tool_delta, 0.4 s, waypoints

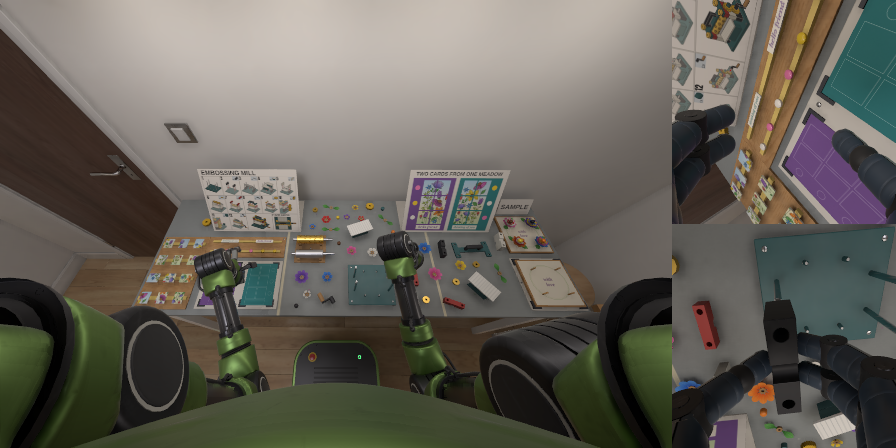R 216 758 292, -4 99 9, -100 -4 -1, 13, tips 0 -15 144, 12 15 147, -12 15 146. L -370 799 339, -20 73 65, 22 68 -70, 69, tips 0 44 145, 12 -43 147, -12 -43 147. Base. Head 0 57. Camera 938, 0 84 54, 100 0 0

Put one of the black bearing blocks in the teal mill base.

R501498521499500501487t500513495i500488495m500488495 L500500500500500500501t500500500i500500500m500500500 B500500500
